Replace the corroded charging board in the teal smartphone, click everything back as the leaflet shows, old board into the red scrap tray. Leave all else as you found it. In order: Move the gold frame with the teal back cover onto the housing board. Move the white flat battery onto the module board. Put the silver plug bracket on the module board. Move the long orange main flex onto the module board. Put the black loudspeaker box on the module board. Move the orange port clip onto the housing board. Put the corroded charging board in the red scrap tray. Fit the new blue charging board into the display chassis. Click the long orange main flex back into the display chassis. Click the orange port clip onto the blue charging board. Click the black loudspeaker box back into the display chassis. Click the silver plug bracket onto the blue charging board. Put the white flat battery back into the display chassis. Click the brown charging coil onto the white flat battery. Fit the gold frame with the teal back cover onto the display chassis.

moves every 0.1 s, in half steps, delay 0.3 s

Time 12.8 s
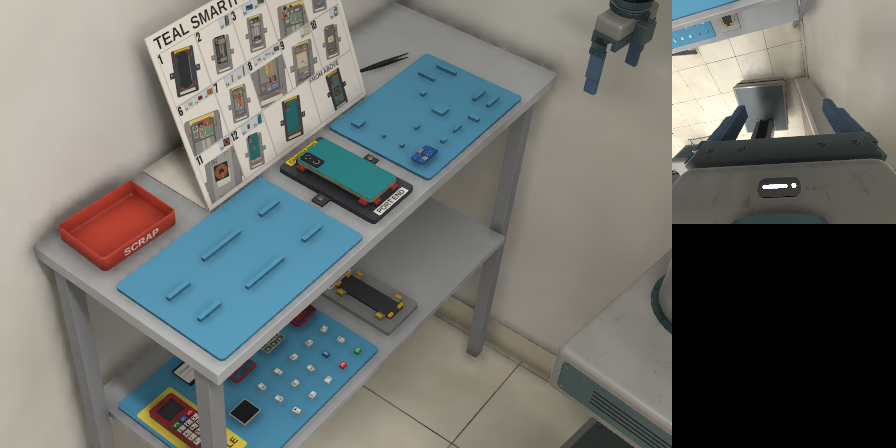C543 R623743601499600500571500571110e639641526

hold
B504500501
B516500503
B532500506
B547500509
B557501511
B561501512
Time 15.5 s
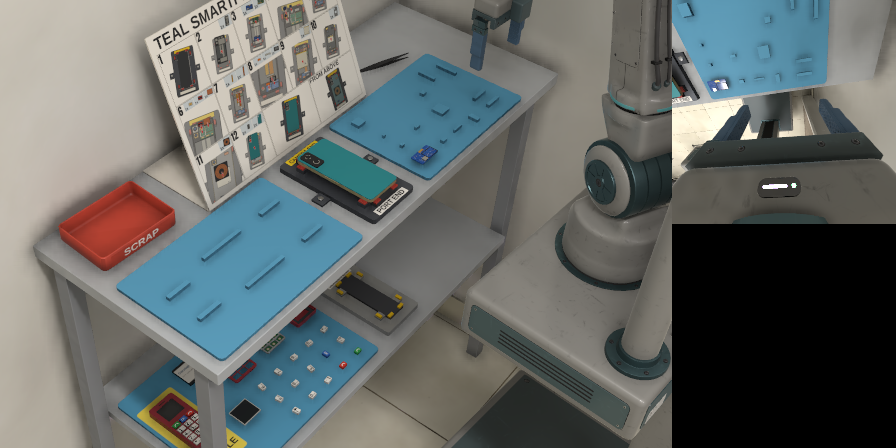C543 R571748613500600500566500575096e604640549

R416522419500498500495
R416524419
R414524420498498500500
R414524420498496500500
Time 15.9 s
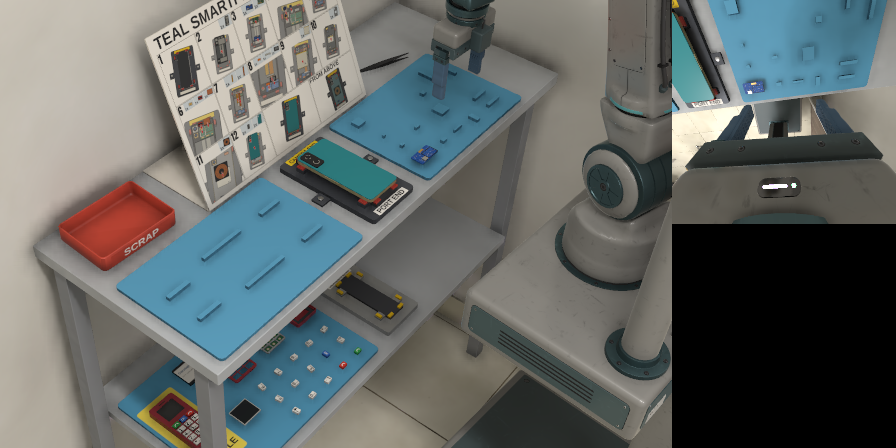C543 R556752599500600501565499576086e601639546

R416522421
R418522421500498502500
R423522426500498502500
R437518438
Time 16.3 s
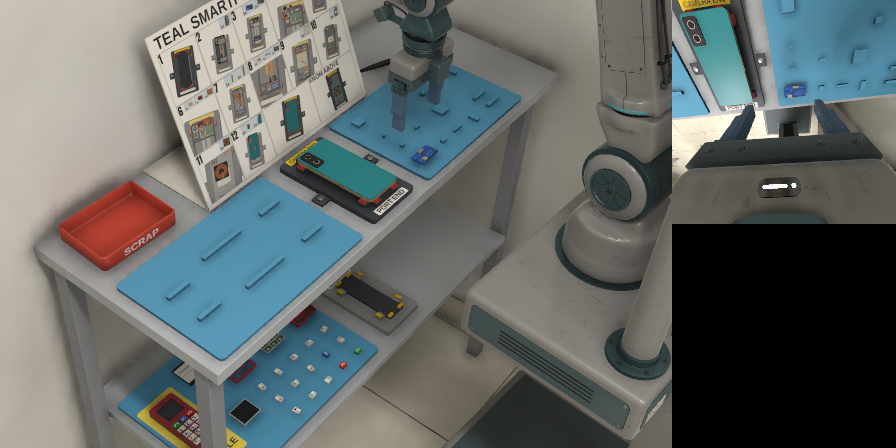C543 R537757581501600500564500577086e593641546

R453512456
R472506476
R486504488
hold
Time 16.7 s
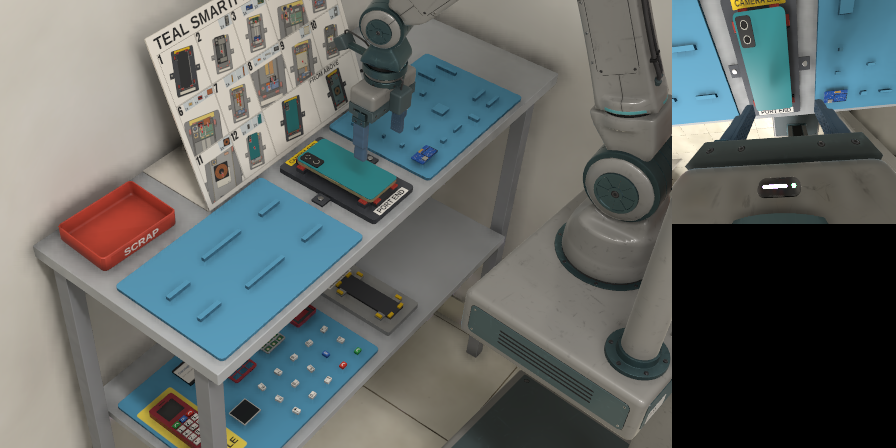C543 R525760570500600500563500578086e586643545

R500500498
hold
hold
hold
R496504503
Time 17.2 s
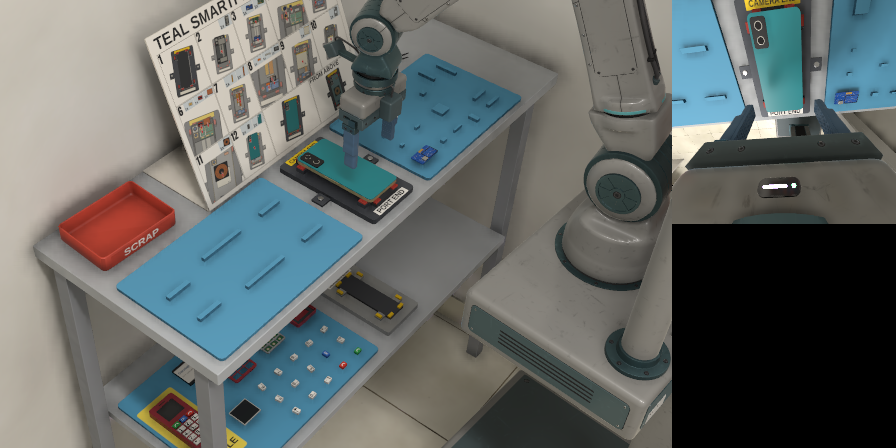C543 R524761568500600500563500578086e585643545

R493512505
R485524510500498500500
R480534515
R473544520
R469550521498498500500
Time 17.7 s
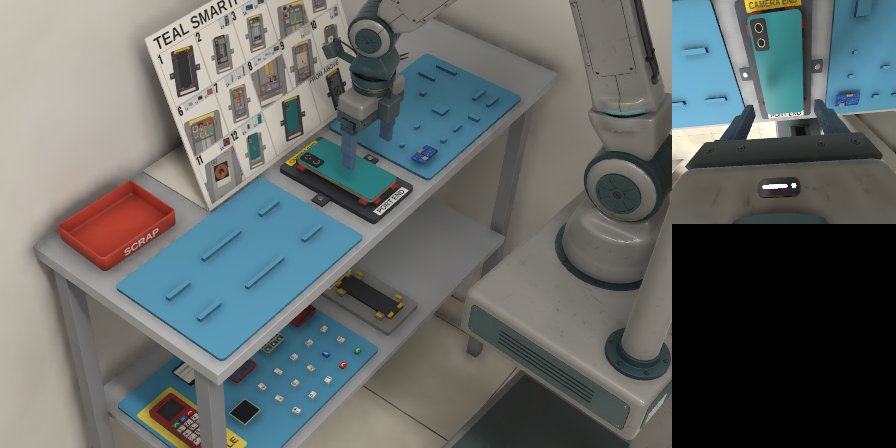C543 R522763569500600500562500578086e582645547

R474544518
R482532515
R489516508
R494510503
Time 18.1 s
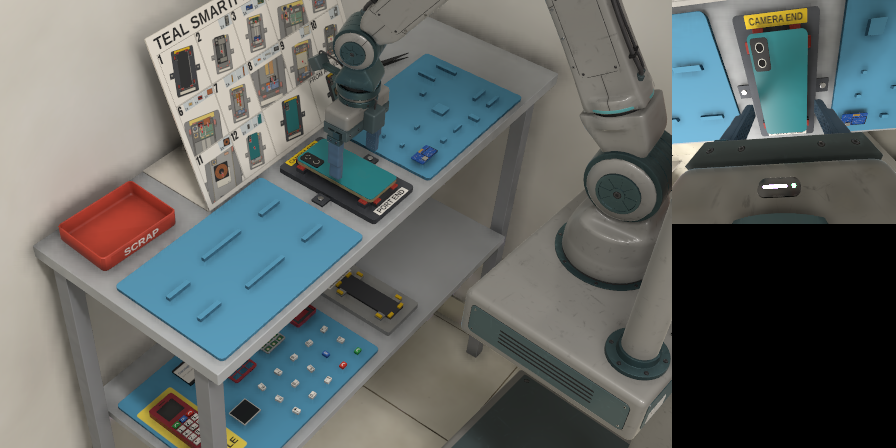C543 R517772573500600499561501579086e573650553

R498508502
R500512502
R500512500
R500508500
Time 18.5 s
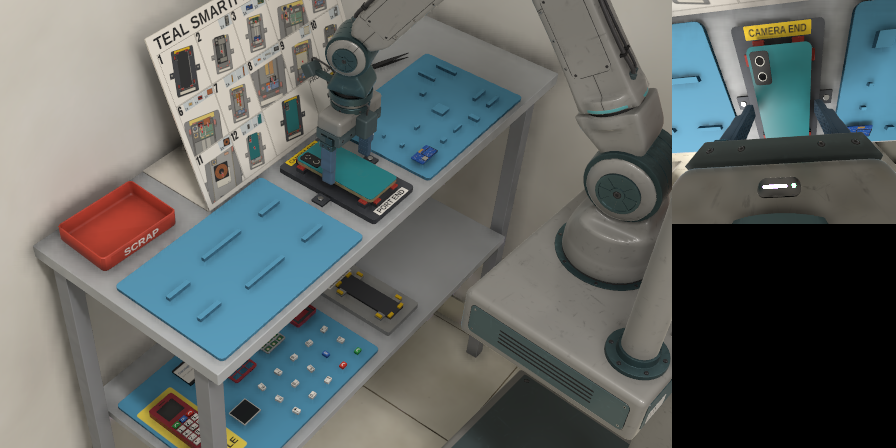C543 R515775574500600499561501579086e571652554

R500504500
hold
R500500500500500500479
hold
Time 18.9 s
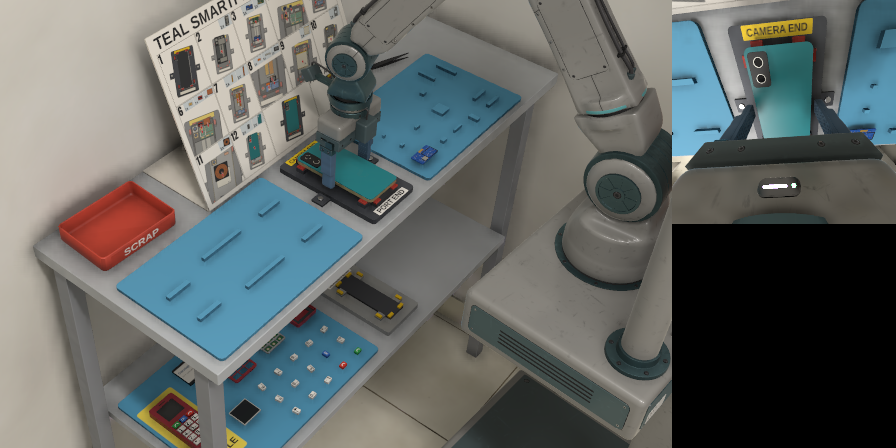C543 R515777574500600499561501579086e570653555

hold
hold
R500498500
R500494500
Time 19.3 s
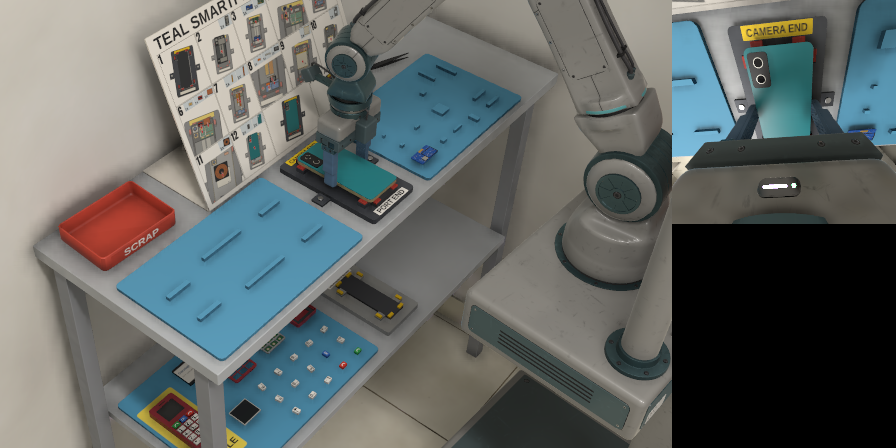C543 R515777574500600499561501579074e570653555

R500488500
R500482500
R502480500
R500486500
R500490500
R500494500
hold
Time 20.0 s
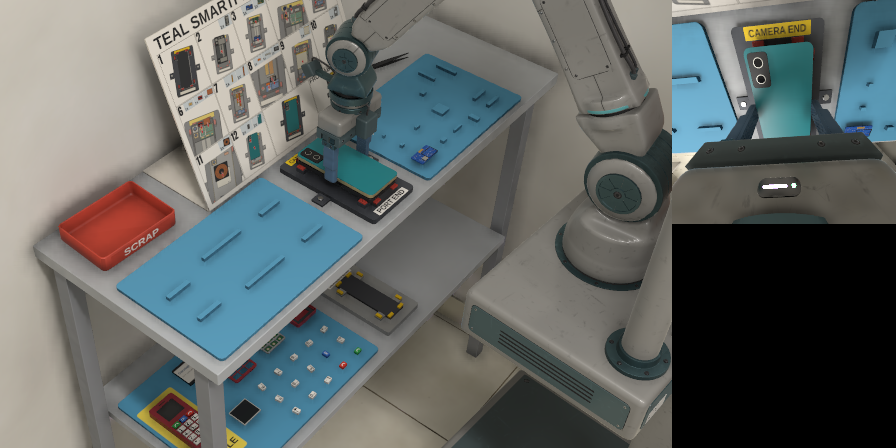C543 R515774574500600499561501579074e572651554

hold
R495498493
R487496482
R472494464
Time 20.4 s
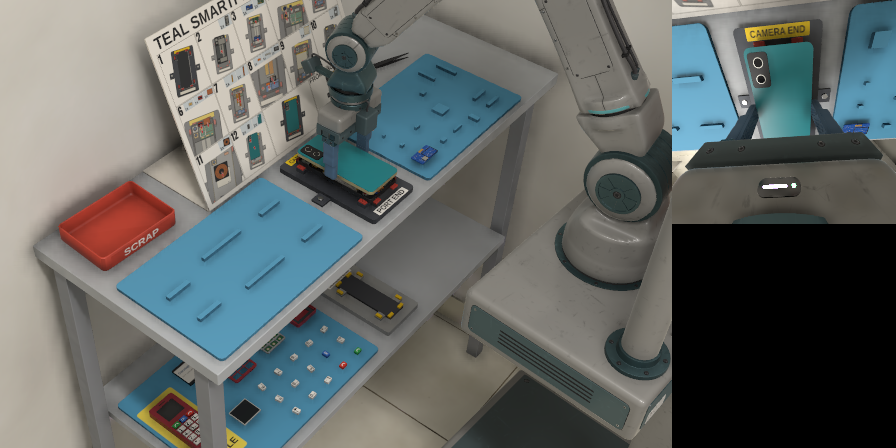C543 R515773574500600499561501579074e572651554

R458494447
R446494431
R436498418
R433508415
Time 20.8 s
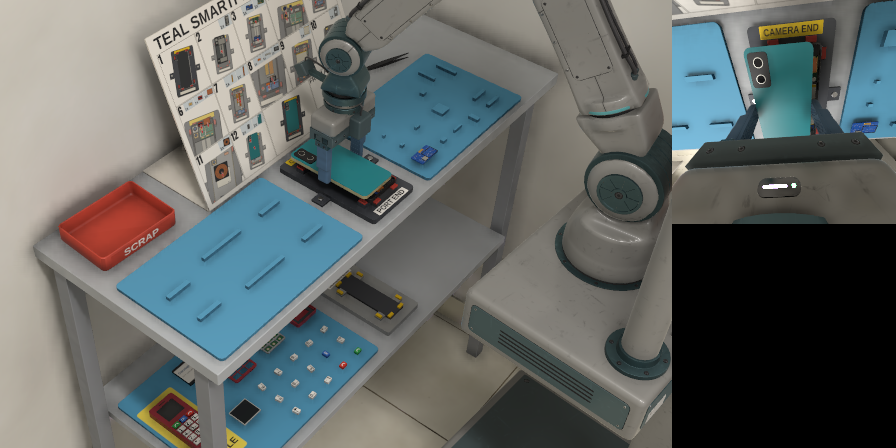C543 R510772568500600499561501579074e570652551

R438518420
R453524438
R468526458
R485522478
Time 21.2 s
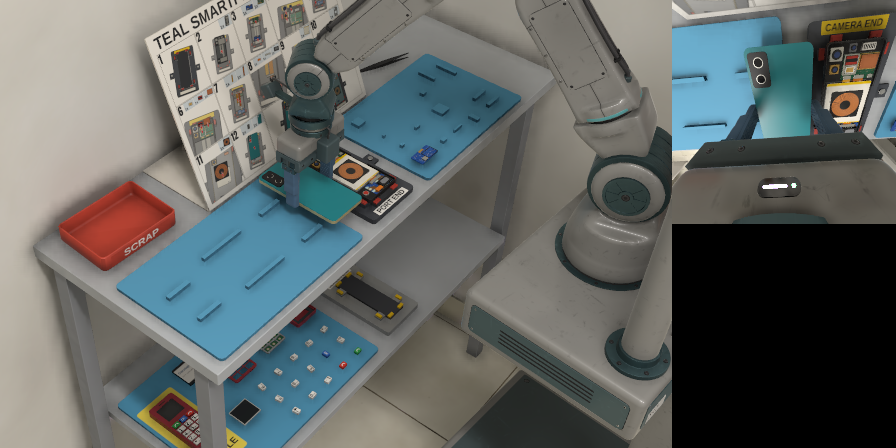C543 R497773552500600499561500579074e561655545

R495516491
R500512498
R500514502
R500514502
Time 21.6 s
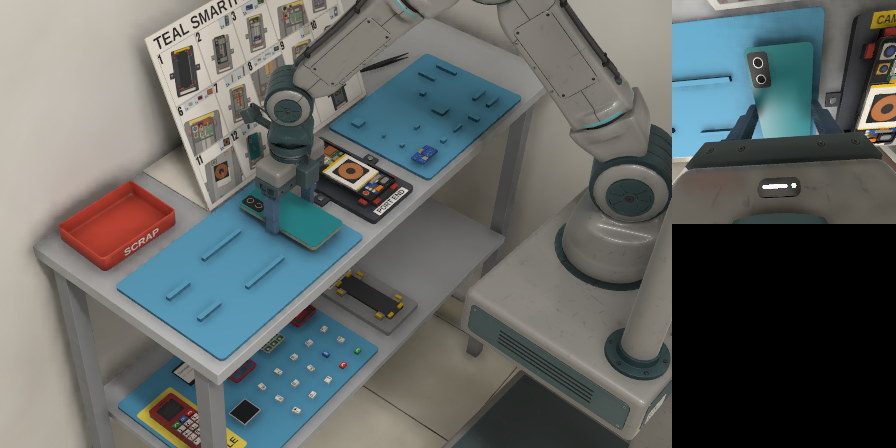C543 R493778546500600499561501579074e556659543

R500510500
R500504500
R500502500500500500514
hold
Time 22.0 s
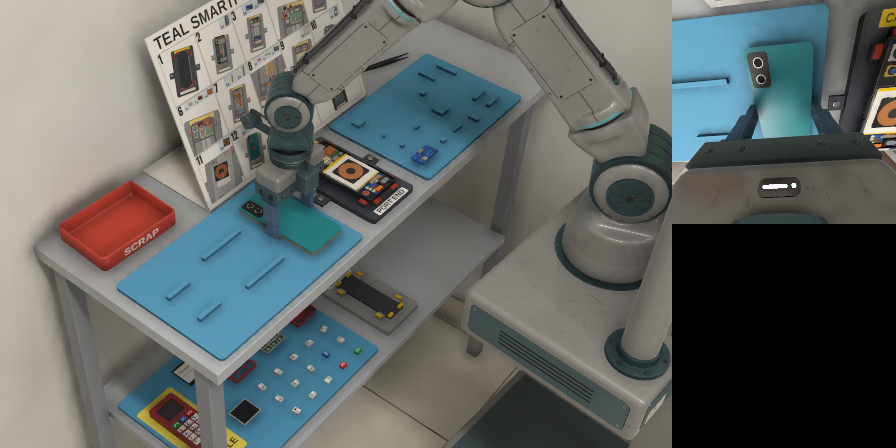C543 R493780546500600499561501579074e555660543

hold
hold
hold
hold
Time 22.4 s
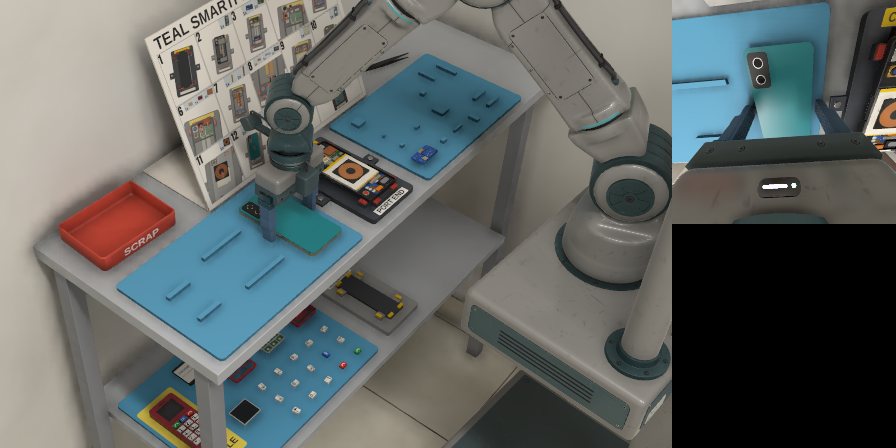C543 R493781546500600499561501579088e555660543

R500488500
R502476502
R505472505
R510476511500500500493
R522476527
R537474545500500500489
R554478567
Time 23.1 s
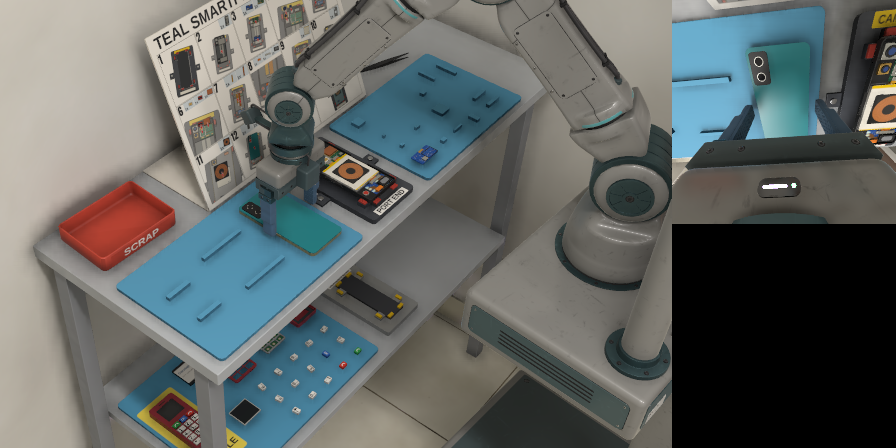C543 R493777547500600499561501579088e558658543

R562486580500500500493
R567496585
R564504582
R554510565
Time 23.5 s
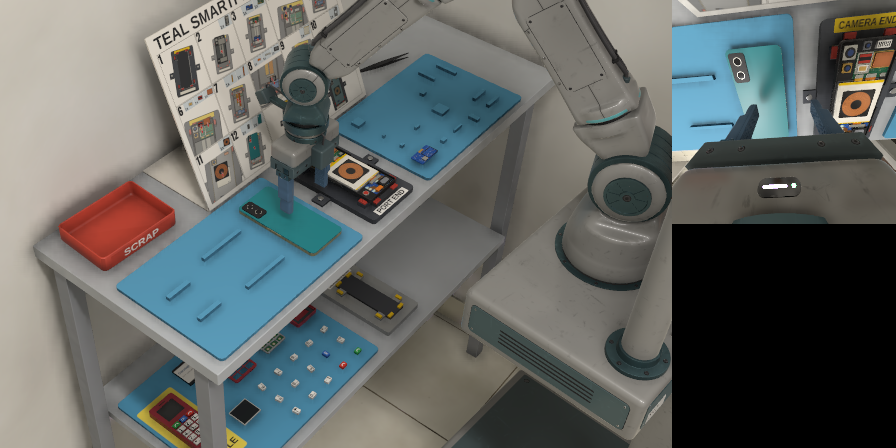C543 R501772557499600499561501579068e566653547

R539512547
R522508527
R510506513
R503504506
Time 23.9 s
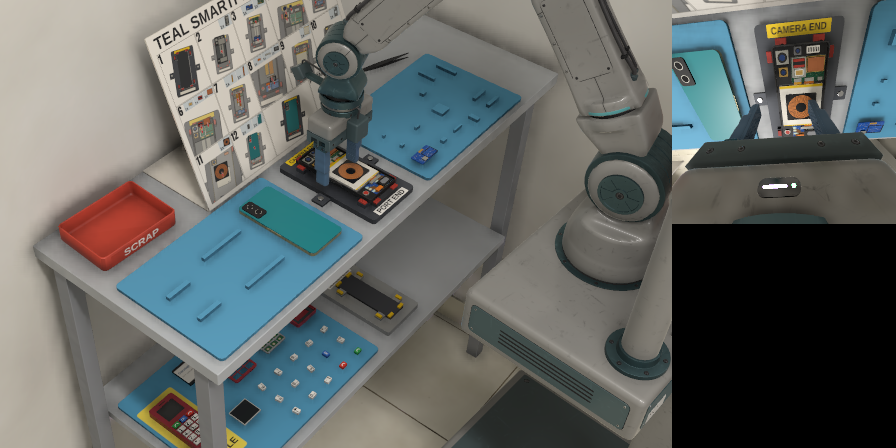C543 R513773571499600499561501579068e571651553

R500502502
hold
hold
hold
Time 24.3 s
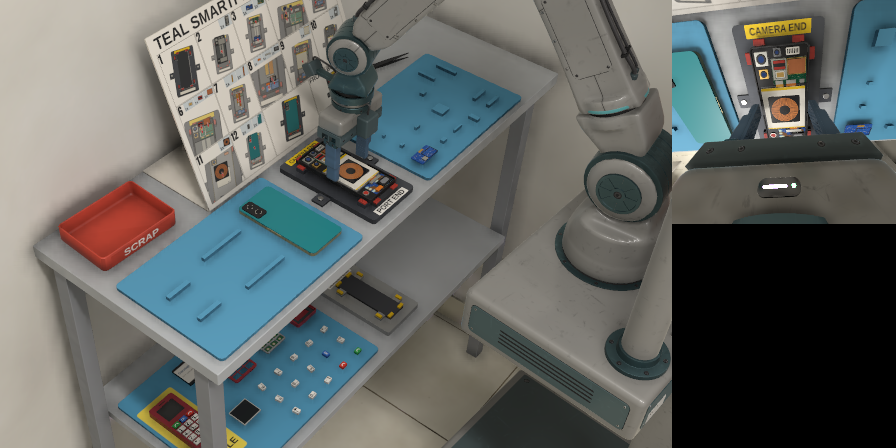C543 R515774574500600499561501579068e571651554

R500506500
R502512500500500498500
R502512500
R500508500
R500504500
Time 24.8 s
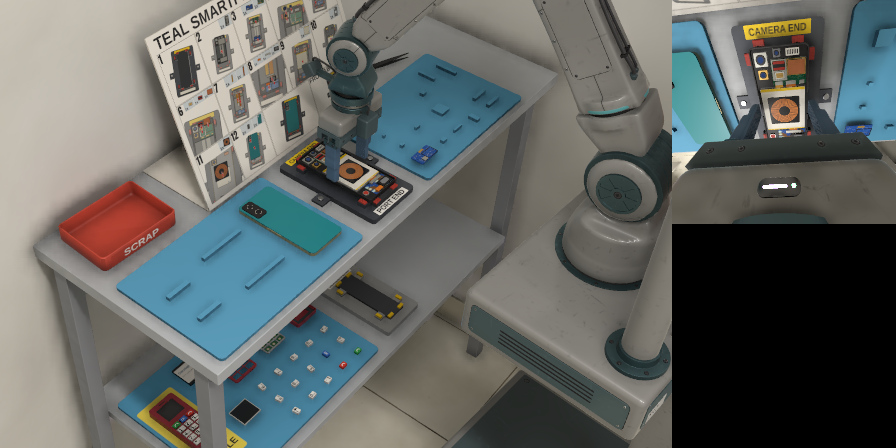C543 R515775574500600499561501579068e571652554

hold
hold
R500500500500500500486
hold
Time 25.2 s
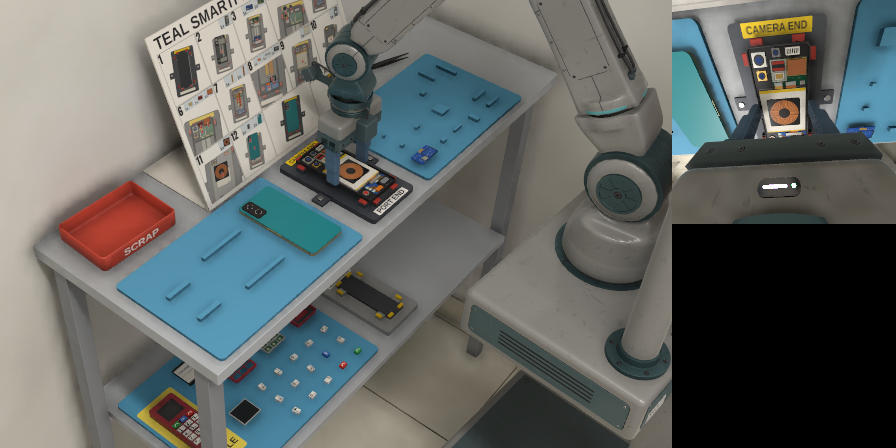C543 R515776574501600499561500579068e570652554

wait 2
R500498502500500500492
R500496502
R500490502
R500482502
R500484500
hold
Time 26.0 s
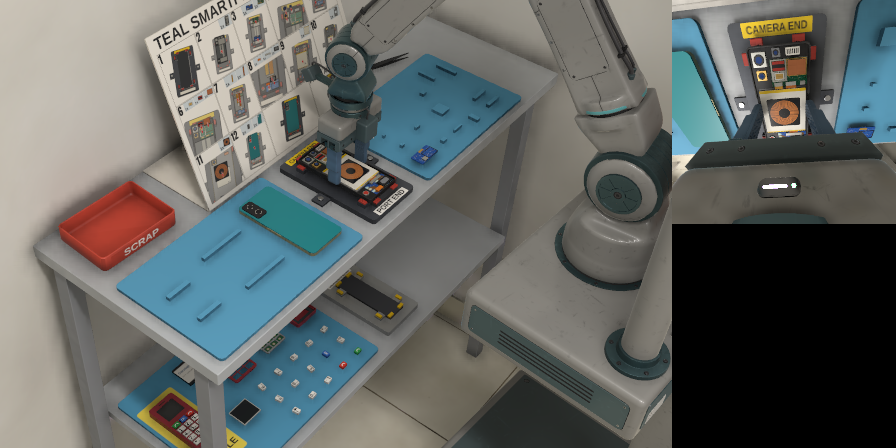C543 R515776574501600499561500579061e570652554

R500498498
hold
hold
hold
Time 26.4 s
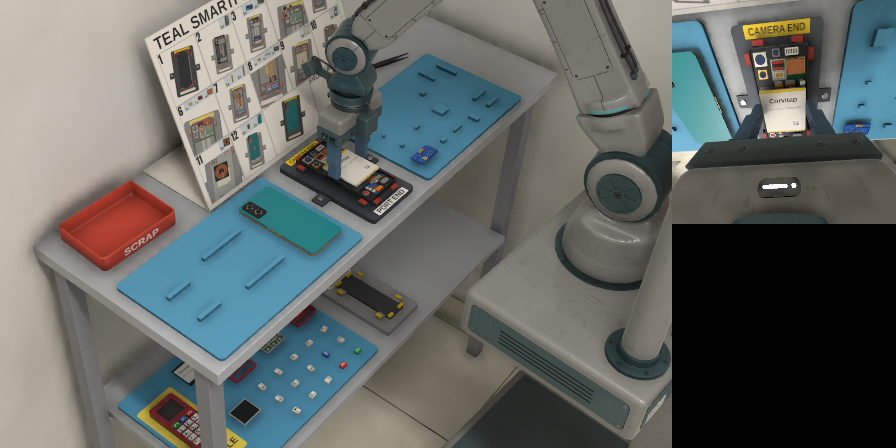C543 R515774574501600499561500579061e571651554

hold
R505496509
R509494521
R518492540
R527492559
R538492579
R544492593
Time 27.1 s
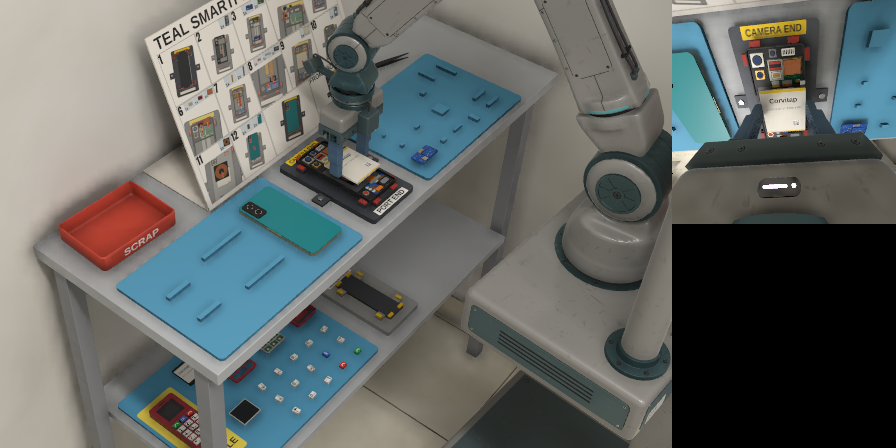C543 R517773577501600499561500579061e573651555

R544494597
R545498599
R545504599e523512549
R547508598
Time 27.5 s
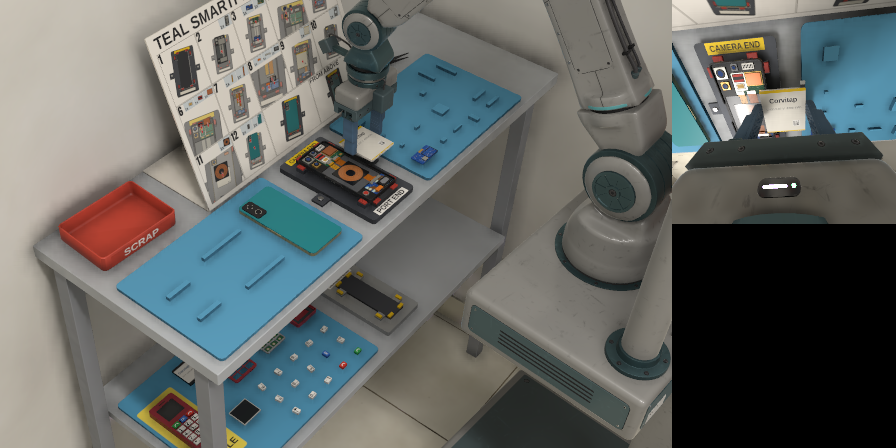C543 R524772593500600499561501579061e577651562

R544516595
R541522587
R532526568
R523524547
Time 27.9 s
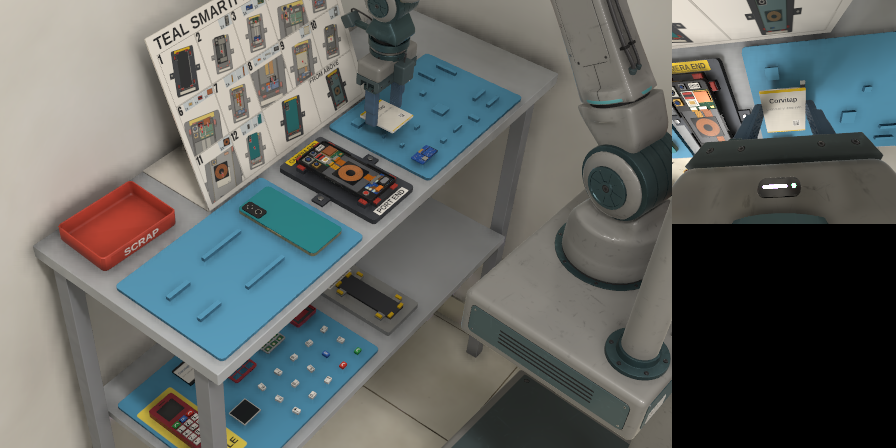C543 R533772612500600499561501579061e581655572

R512518525
R504512512
R501510504
R500510500
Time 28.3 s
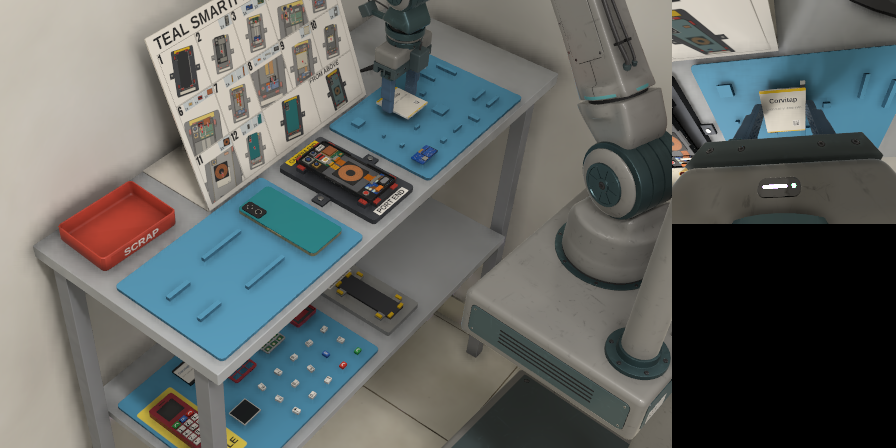C543 R539777625501600499561500579061e582659579

R500510500
R500508498
hold
R500502500500500500510
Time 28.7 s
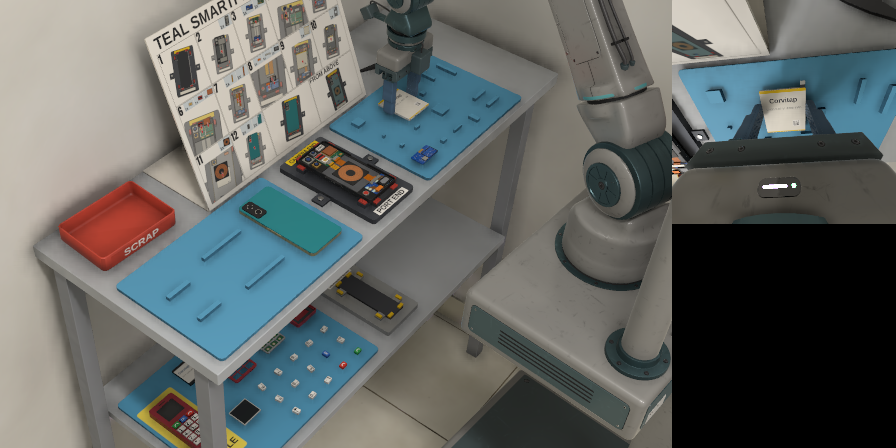C543 R539780626501600499561500579061e581660580

hold
hold
hold
hold
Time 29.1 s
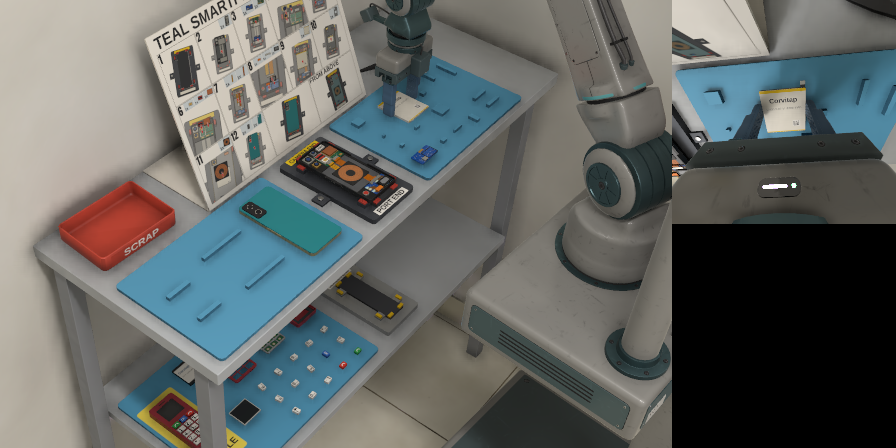C543 R539781626501600499561500579071e581660580

hold
R500488500
R500476498500502500500
R499474494500506500500
R498480484500514500485
R493482467500528500500
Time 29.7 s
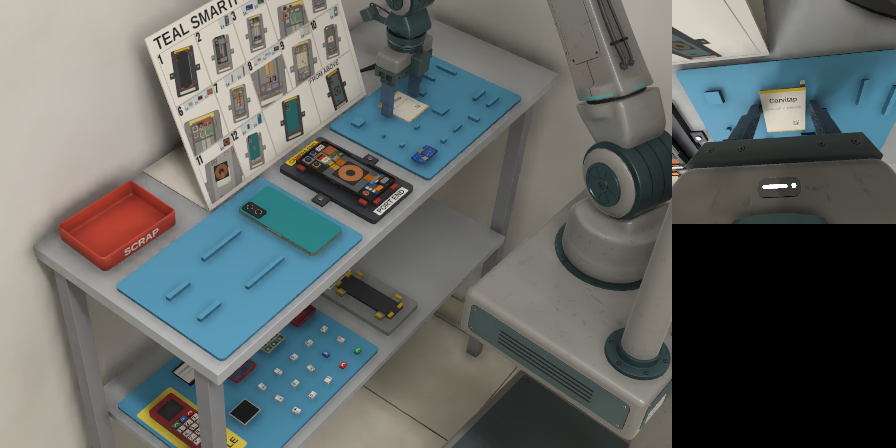C543 R539778626501600499562500579071e582659579

R486478447500542500483
R481480426500556500500
R477482412502564500485
R476488404502568500500
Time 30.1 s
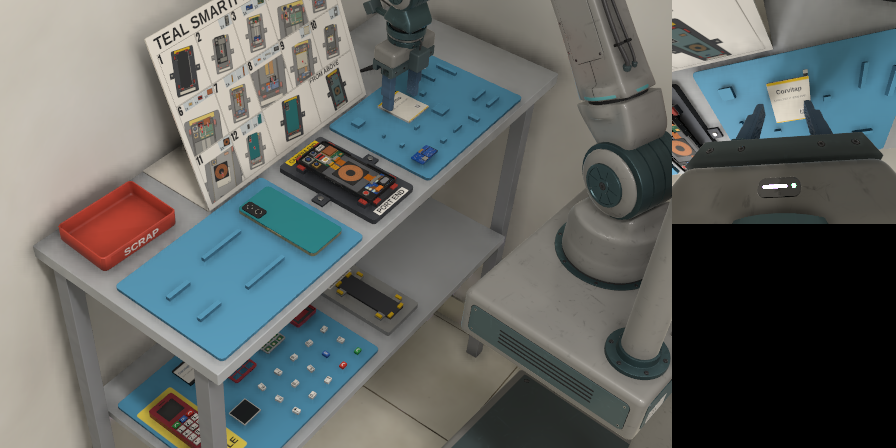C543 R538774620500600499575500566039e581656573

R476492404500570500485
R476496404500570498500
R476498404500570498500
R476502402500570500500
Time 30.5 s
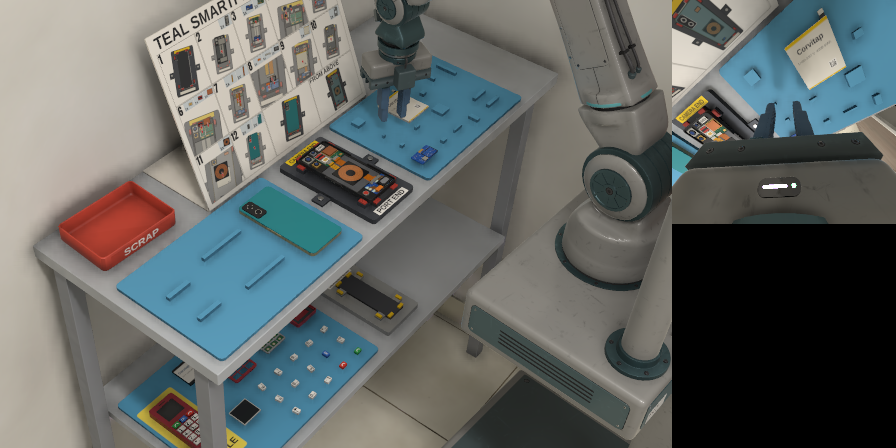C543 R533772599500600500598500520009e578650560

R478506404500570500500
R479508408500570500500
R477508412500566500500
R481508428500554500500
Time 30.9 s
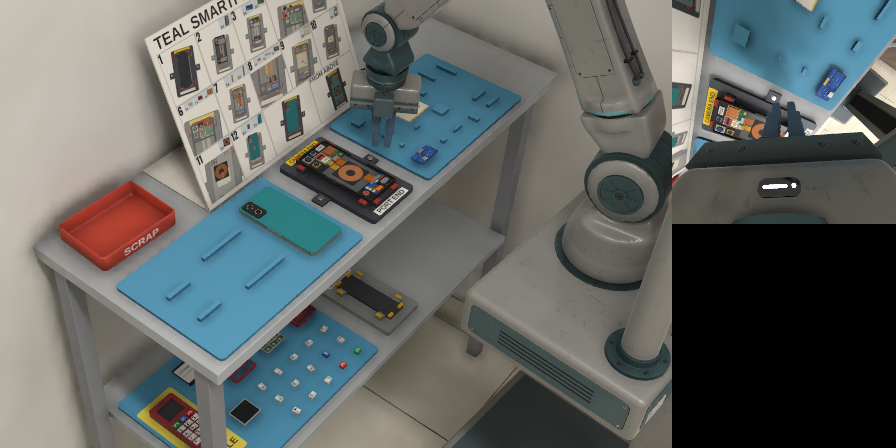C543 R529772582500600500597500478009e575648548

R487508449500538500500
R494506471500524500500
R498506484500512500500
hold
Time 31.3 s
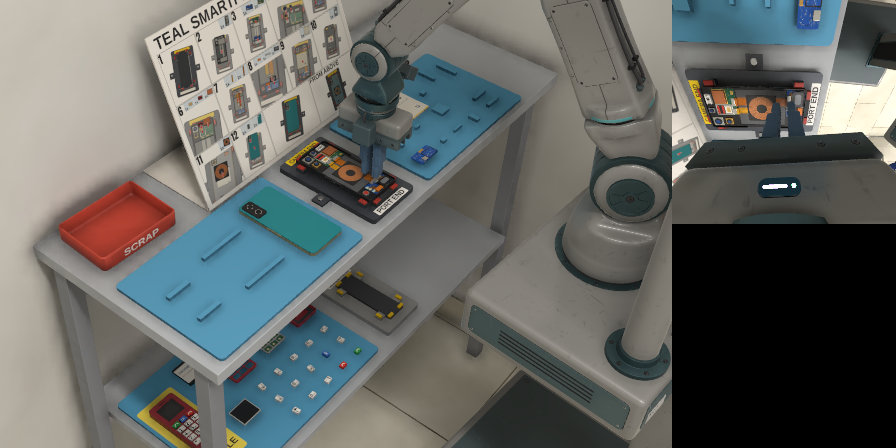C543 R525774567500600500582500443009e573647540

hold
hold
hold
hold
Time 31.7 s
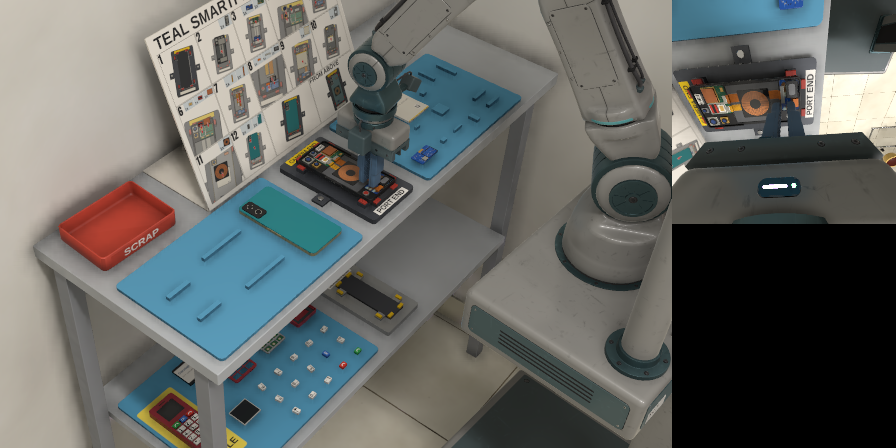C543 R524774565500600500579499439009e572648539

R500504500498502502500
R498510500
R500512500
R498510500
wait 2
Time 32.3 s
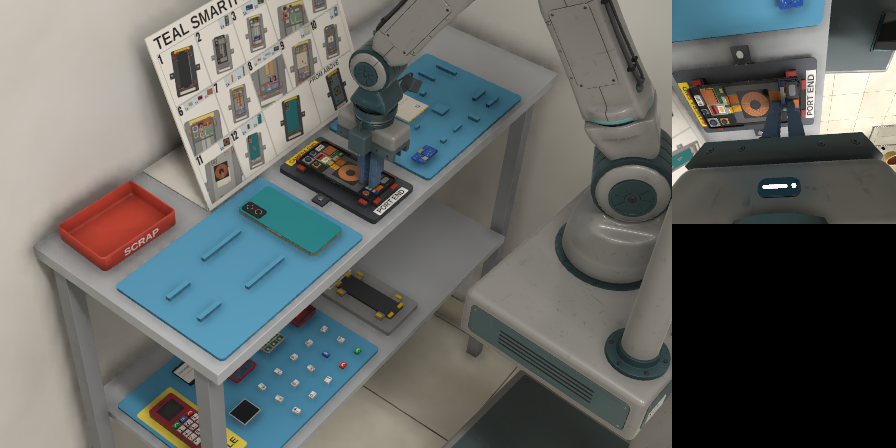C543 R524776566499600499578500438009e571648540

hold
R500500500500500500491
hold
hold
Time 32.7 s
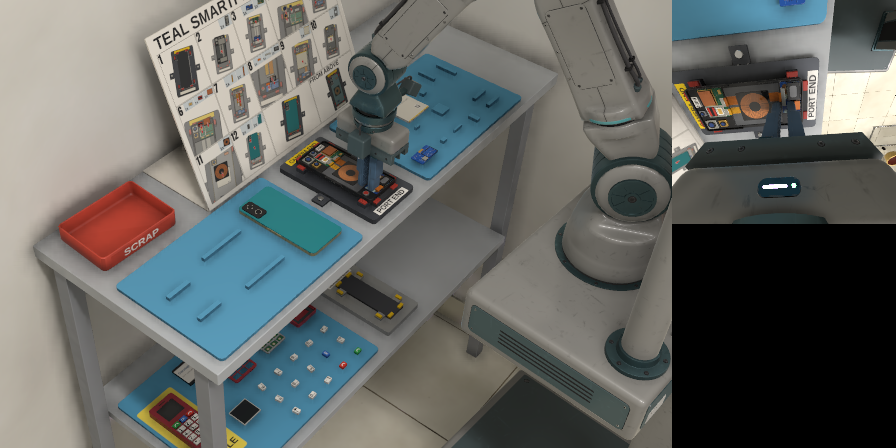C543 R524777566499600499578500438008e571648540

hold
R500498500
R500494500
R502490500
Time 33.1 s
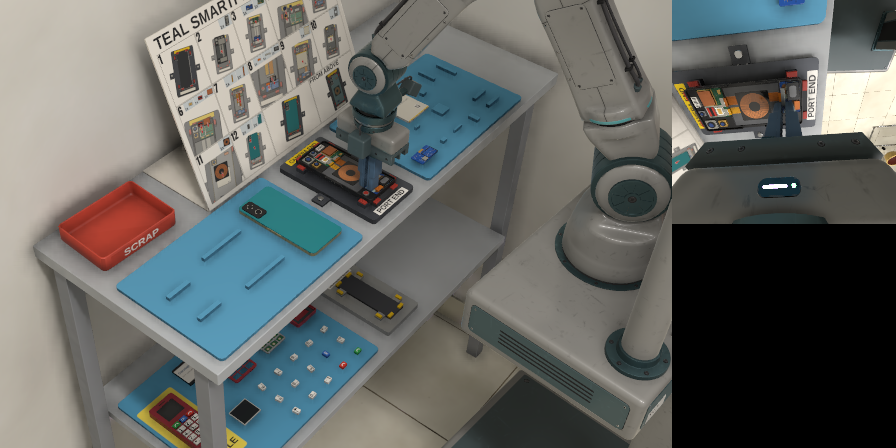C543 R524777565500600499578500438004e571648540

R502486500
R500486500
hold
hold
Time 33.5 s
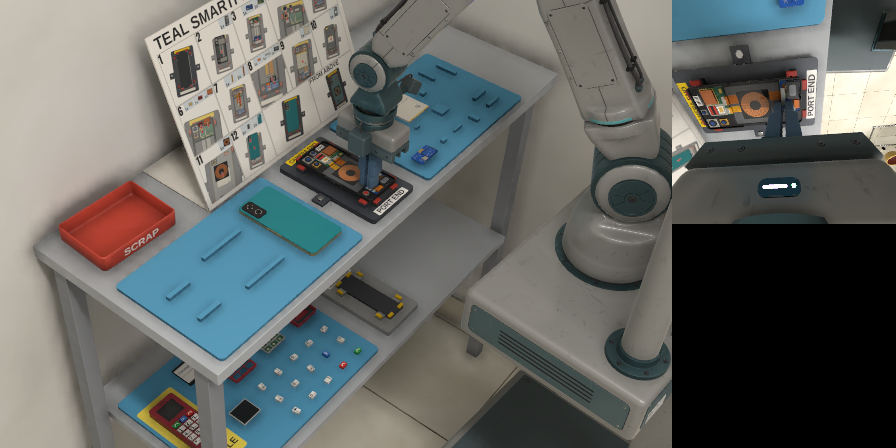C543 R524775565499600499578500438004e572648539

hold
R505498507
R511494517
R519492534
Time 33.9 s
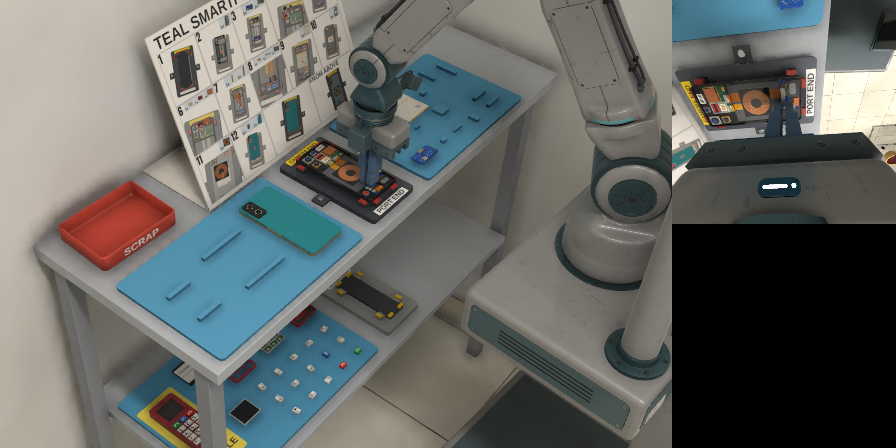C543 R524774565499600499578500438004e573647539

R528490551
R536490568
R542492581
R547498586
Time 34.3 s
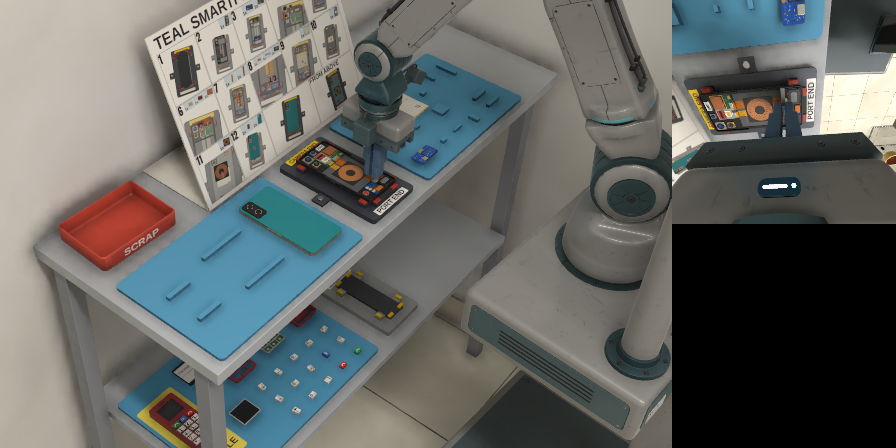C543 R528772571499600499579500438004e575647541

R547506584
R544516581
R539524573
R530530556
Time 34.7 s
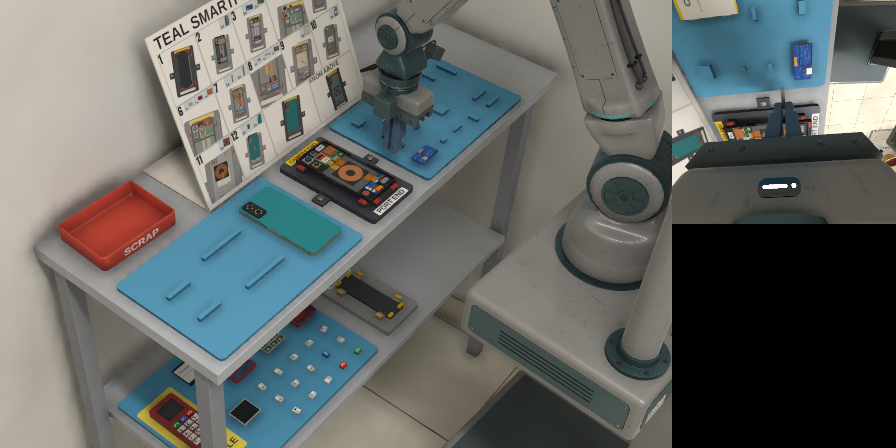C543 R536772588499600499578500438004e577647548

R520528538
R511522519
R505514507
R502510502
